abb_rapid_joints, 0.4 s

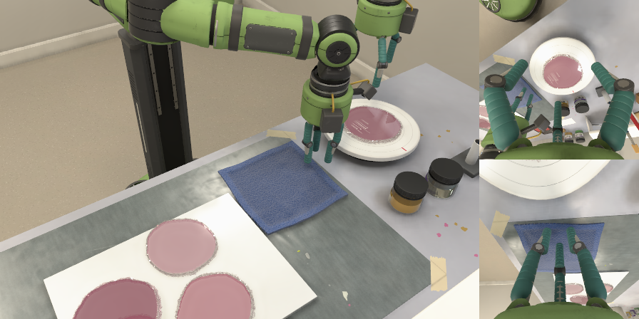R joints 91 -4 -100 50 -83 84 -64, 554 44 895, 0 -1 -100, 88 47 -1, 30. L joints 87 46 -75 99 90 -103 52, 488 216 982, 0 0 -100, 0 100 0, 102. Torso joints 696. Camera 997 -416 1451, -62 40 -68, 54 84 0
T_ROB_R: MoveAbsJ [90.9,-4.4,-99.7,49.9,-83.0,83.6,-64.4], vmax, fine, tool0;
T_ROB_R: g_MoveTo 30.0;
T_ROB_L: MoveAbsJ [86.6,46.3,-74.6,98.7,89.6,-103.1,52.1], vmax, fine, tool0;
T_ROB_L: g_MoveTo 102.0;
Set_torso [695.5];

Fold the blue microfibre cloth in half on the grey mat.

T_ROB_R: MoveAbsJ [90.4,-4.1,-99.8,50.2,-83.3,82.8,-64.3], vmax, fine, tool0;
